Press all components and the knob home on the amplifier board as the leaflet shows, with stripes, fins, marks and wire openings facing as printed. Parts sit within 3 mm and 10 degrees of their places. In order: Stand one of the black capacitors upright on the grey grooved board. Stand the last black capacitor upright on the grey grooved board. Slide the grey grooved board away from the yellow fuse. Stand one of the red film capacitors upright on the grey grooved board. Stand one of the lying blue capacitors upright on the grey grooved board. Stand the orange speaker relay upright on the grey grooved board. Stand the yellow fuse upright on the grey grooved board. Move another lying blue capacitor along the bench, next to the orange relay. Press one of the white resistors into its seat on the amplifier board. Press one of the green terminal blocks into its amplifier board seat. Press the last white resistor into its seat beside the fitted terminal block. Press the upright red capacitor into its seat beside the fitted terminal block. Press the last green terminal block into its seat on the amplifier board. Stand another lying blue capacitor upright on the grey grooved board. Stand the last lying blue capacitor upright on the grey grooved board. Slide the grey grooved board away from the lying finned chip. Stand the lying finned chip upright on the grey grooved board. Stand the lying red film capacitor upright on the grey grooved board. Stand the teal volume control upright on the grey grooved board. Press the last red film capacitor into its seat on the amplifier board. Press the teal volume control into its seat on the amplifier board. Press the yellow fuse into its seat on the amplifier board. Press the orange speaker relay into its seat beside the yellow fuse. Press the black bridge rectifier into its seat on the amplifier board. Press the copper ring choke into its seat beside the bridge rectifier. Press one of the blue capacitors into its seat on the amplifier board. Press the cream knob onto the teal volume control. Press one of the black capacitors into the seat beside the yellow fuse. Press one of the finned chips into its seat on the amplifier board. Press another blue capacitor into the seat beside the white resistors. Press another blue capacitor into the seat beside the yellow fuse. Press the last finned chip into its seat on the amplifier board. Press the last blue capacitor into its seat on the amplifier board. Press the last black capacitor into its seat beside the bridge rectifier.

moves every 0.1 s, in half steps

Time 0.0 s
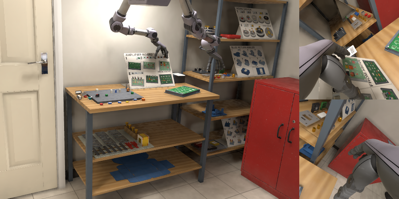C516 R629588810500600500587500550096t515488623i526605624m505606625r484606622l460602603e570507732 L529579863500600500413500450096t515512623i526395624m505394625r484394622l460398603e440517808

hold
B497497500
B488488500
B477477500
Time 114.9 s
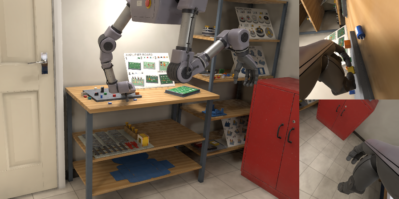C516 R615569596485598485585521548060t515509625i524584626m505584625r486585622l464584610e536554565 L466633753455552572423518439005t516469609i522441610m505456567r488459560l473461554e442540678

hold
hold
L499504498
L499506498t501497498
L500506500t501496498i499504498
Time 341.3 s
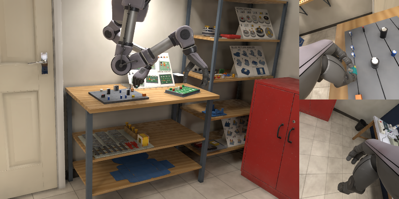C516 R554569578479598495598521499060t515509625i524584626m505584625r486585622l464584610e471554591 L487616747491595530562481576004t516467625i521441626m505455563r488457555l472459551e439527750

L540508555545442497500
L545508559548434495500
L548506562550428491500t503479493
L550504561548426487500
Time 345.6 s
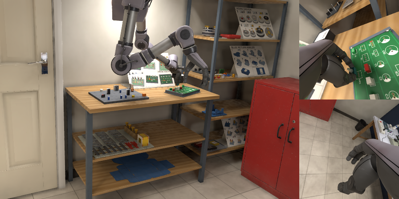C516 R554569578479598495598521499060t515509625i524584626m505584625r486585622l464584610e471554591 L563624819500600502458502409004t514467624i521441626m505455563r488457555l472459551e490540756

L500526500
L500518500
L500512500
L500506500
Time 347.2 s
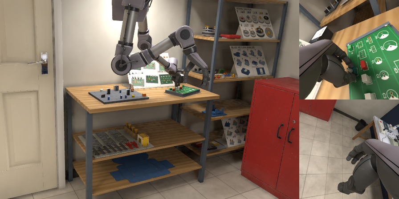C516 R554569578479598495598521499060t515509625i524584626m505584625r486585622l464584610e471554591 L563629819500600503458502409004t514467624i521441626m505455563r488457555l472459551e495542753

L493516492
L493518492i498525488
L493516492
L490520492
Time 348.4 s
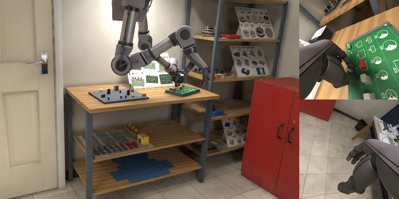C516 R554569578479598495598521499060t515509625i524584626m505584625r486585622l464584610e471555591 L563630819500600502458502409005t513467624i522440626m505455563r488457555l472459551e496542752

Lt500501500
Li500499500
Lt500501500
Lt500503500i500498500
Lt501506500i501494500m500501503r500501503l500501502
Lt501506500i501494499m500501507r500503506l501502505
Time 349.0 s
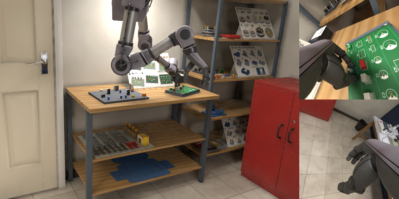C516 R554569578479598495598521499060t515509625i524584626m505584625r486585622l464584610e471554591 L563630819500600502458502409009t514470624i522437626m505456563r488457556l472460551e495542752

Lt501506500i500494499m500502507r500502507l501502506
Li500497500m500500506r500501506l500502505
Lt501504501i500501501m500500505r500500505l500501504
hold
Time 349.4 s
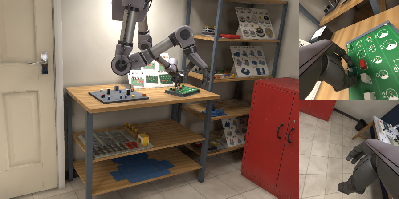C516 R554569578479598495598521499060t515509625i524584626m505584625r486585622l464584610e471554591 L562630819500600502458502409015t515475624i522432626m505457573r489460565l473463559e496542752

Lt501502501i500501500
Lt500497500i499505499
L499502498t501489498i499512497m500500498r500500498l500500498
L500496500t501483496i499516495m500500497r500500497
L498486501t500499500i500496500m500500501r500500501l500500501
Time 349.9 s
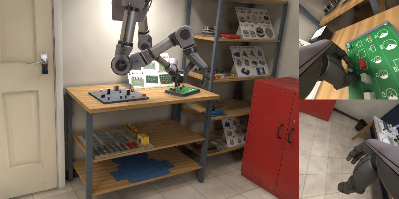C516 R554569578479598495598521499060t515509625i524584626m505584625r486585622l464584610e471554591 L562630819500600502458502409005t515468623i522440625m505457572r489460564l473462558e495542752

L500472500t500505501i501494501
L501458502t500501501i500501500
L501454502t501490498i499513497m500500498r500500498l500500498
L499454498t502480493i498522492m500500497r500500497
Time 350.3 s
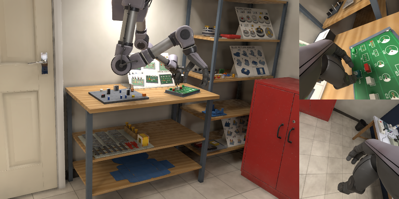C516 R554569578479598495598521499060t515509625i524584626m505584625r486585622l464584610e471554590 L562622819500600502458502409004t515468624i522440624m505457574r489460566l473462559e489540756

L495448491498498501500t499501500i500498501m500500501r500500501l500500501
L486448480496494500500t499508503r500500502l500500502
L472474461492488502500
L458504441490484503500
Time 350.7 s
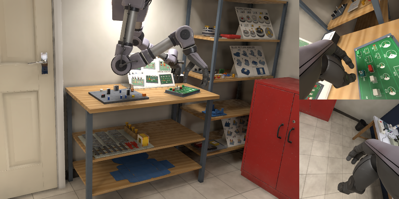C516 R554569578479598495598521499060t515509625i524584626m505584625r486585622l464584610e471554590 L559613815499600500462500407005t515468624i522439625m505457574r489460566l473463560e479535761

L443528420488478503500
L429536407486472504500
L415538400486466504500
L406534393487462505500
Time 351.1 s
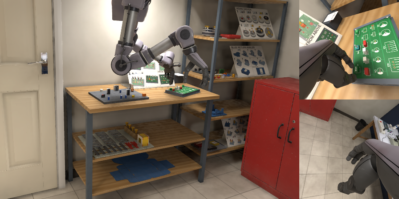C516 R554569578479598495598521499060t515509625i524584626m505584625r486585622l464584610e471554591 L546619796498600491481491402006t515469625i522439625m505457575r489460566l473462560e468538755

L394530389489458504500
L393522391490456503500
L384516392493450504500
L384508395496448505500
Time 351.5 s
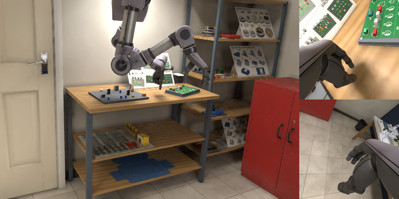C516 R554569578479598495598521499060t515509625i524584626m505584625r486585622l464584610e471554591 L524624772500599485513485402006t515469625i522439625m505457575r489460566l473462560e452540742

L381500401501446506500
L375492404504442507500
L377484410507440508500
L381480417510440506500
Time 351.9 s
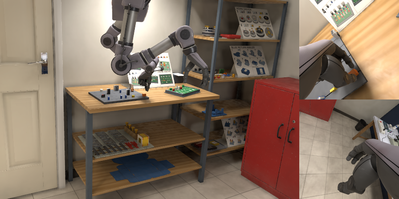C516 R554569578479598495598521499060t515509625i524584626m505584625r486585622l464584610e471554591 L499622752502599488552488415006t515469625i522439625m505457575r489460566l473462560e437538723

L395478432513446506500
L410480447513454506500
L431490462510464506500
L451504473509474504500
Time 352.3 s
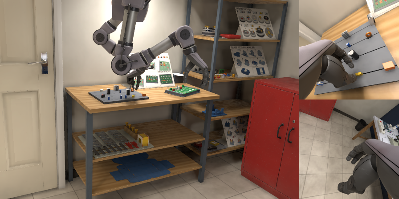C516 R554569578479598495598521499060t515509625i524584626m505584625r486585622l464584610e471554591 L480618741502600498577497436006t515469625i522439625m505457575r489460566l473462560e429533709

L473514486505484504500
L490516494
L500510500500500500500
hold
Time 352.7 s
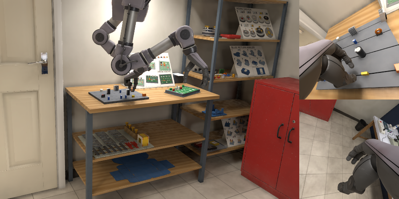C516 R554569578479598495598521499060t515509625i524584626m505584625r486585622l464584610e471554591 L477621739500600500581500442006t515469625i522439625m505457575r489460566l473462560e429533706

hold
hold
L508522509501500502500
L515542517503500501500
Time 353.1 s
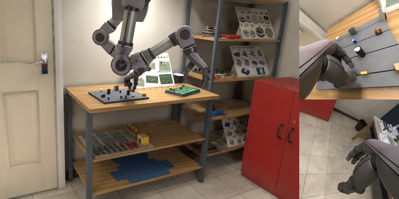C516 R554569578479598495598521499060t515509625i524584626m505584625r486585622l464584610e471554591 L477622739500600500581500442006t515469625i522439625m505457575r489460566l473462560e430534707

L516544516
L509534511
L502524503
L501518502
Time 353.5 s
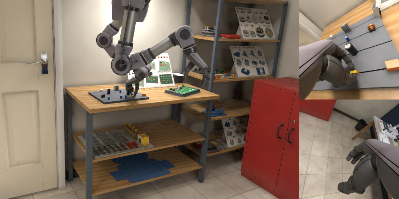C516 R554569578479598495598521499060t515509625i524584626m505584625r486585622l464584610e471554591 L479630742500600501581501442006t515469625i522439625m505457575r489460566l473462560e434538709

L500510500
L500506500
hold
hold
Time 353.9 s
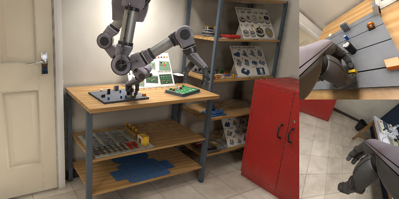C516 R554569578479598495598521499060t515509625i524584626m505584625r486585622l464584610e471554591 L479632742500600501581501442006t515469625i522439625m505457575r489460566l473462560e435539709

Lt500496500i500501500
Lt500493500i500505500
hold
Lt500494500i500505500
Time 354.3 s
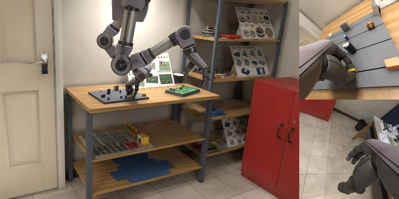C516 R554569578479598495598521499060t515509625i524584626m505584625r486585622l464584610e471554591 L479632742500600501581501442000t515463625i521443626m505457575r489460566l473462560e435538709

Lt500494500i500505500
Lt500498499i500503500
Lt501492497i499508497m500500499r500500499l500500499
Lt502484493i499514493m500500497r500500497l500500497
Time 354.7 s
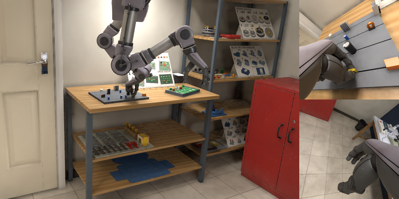C516 R554569578479598495598521499060t515509625i524584626m505584625r486585622l464584610e471554591 L479632742500600501581501442000t514461625i521445626m505457574r489460565l473462559e435538709

Lt503479491i499519490
Lm500500497r500500497l500500497
Lm500500497r500500497l500500498
Lm500500497l500500498
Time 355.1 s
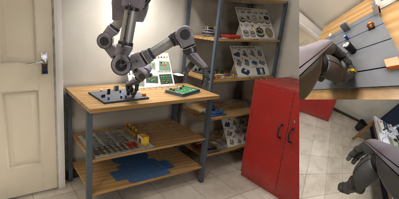C516 R554569578479598495598521499060t515509625i524584626m505584625r486585622l464584610e471554591 L479632742500600501581501442000t513460624i521446625m505457570r489460561l473462556e435539709

Lt505481493m500500497r500500497l500500498
L500498500
L500492500m500500497r500499497l500499498
L500484500
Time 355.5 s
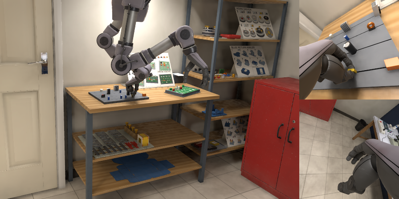C516 R554569578479598495598521499060t515509625i524584626m505584625r486585622l464584610e471554591 L479631742500600501581501442000t513460624i521446625m505457566r488459558l473462553e435538709

L500478500t506481492m500500497r500499498l500499498
L500468500
L498438501
L498410501m500499498r500499499l500499499
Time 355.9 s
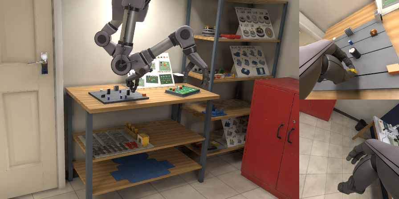C516 R554569578479598495598521499060t515509625i524584626m505584625r486585622l464584610e471554591 L479621742500600501581501442000t513459624i521446625m505457564r488458557l473461552e432536709

L498394501
L500400500
L500438500
L500478500
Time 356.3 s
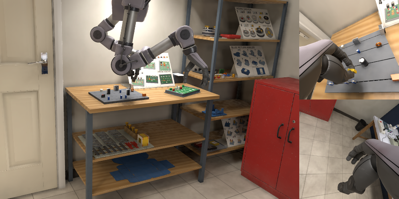C516 R554569578479598495598521499060t515509625i524584626m505584625r486585622l464584610e471554590 L479604742500600501581501442000t513459624i521446625m505456563r488457556l472460551e425529710

hold
hold
hold
B500501501
Lt507481492m500499500l500499500 B501507505
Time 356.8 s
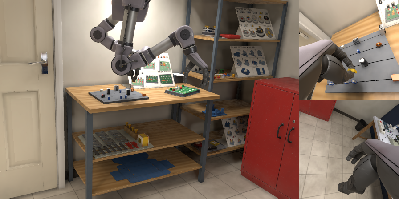C516 R554569578479598495598521499060t515509625i524584626m505584625r486585622l464584610e471554591 L479604742500600501581501442000t513459624i521446625m505456563r488457556l472460551e425530710

B503520514
B506534525
B508547534
B509557540
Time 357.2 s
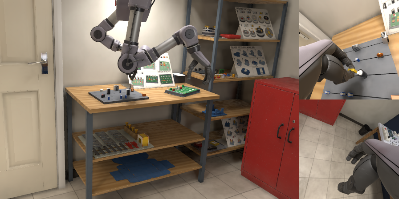C516 R562569599480598493598521507060t515509625i524584626m505584625r486585622l464584610e477554603 L475604757500600501585501448000t513460624i521446625m505455563r488457556l472459551e423530719

B509562544
B510563545
B509560543
B508555539
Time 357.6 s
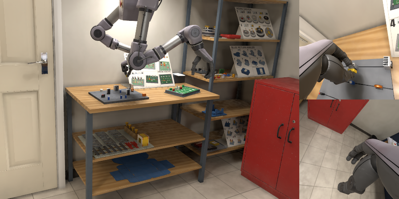C516 R572569637481598490596521519060t515509625i524584626m505584625r486585622l464584610e487554629 L465604782500600501591501459000t513460624i521446625m505455563r488457556l472459551e419530738

B507545533
Lt508481492i499519491 B506534524
L502500496 B503518513
hold
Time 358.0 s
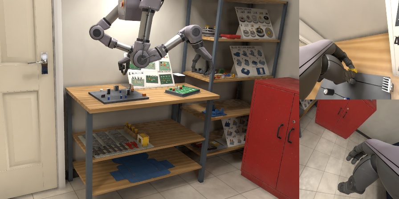C516 R574569655481598489595521525060t515509625i524584626m505584625r486585622l464584610e491554645 L459604794500600501594501465000t514460624i521445625m505455563r488457556l472459551e415530748

hold
hold
hold
hold
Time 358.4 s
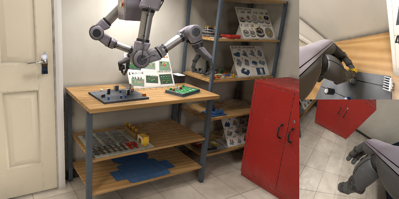C516 R574569654481598489595521525060t515509625i524584626m505584625r486585622l464584610e491554644 L459604793500600501594501465000t515460624i521445625m505455563r488457556l472459551e415530748

hold
L515506498492510498500
L530512496484520496500
L546520496475530494500
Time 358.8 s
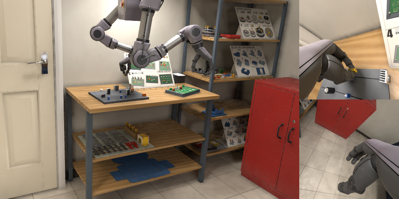C516 R574569654481598489595521525060t515509625i524584626m505584625r486585622l464584610e491554645 L463606792501600493590496456000t515460624i521445625m505455563r488457556l472459551e416531749

L554526493470536492500
L566532493466546490500
L579536492462554488500
L593536491459564485500
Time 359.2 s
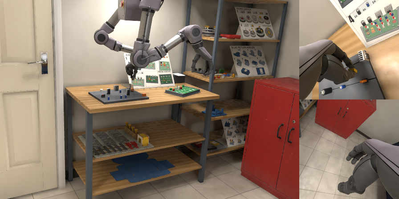C516 R574569654481598489595521525060t515509625i524584626m505584625r486585622l464584610e491554645 L478613790502595468569475432000t515460624i521445625m505455563r488457556l472459551e422537753

L601534493458570481500
L609530496461578477500
L613526498464580475500
L615522501469582472500
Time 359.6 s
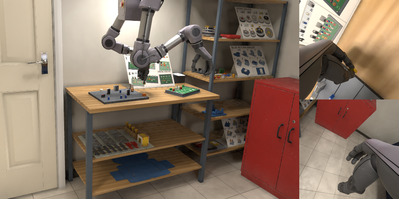C516 R574569654481598489595521525060t515509625i524584626m505584625r486585622l464584610e491554645 L497618788493584446526449418000t515460624i521445625m505455563r488457556l472459551e433545761

L615516506473584467500
L617512512481584465500
L618508518486584462500
L619504524493582460500
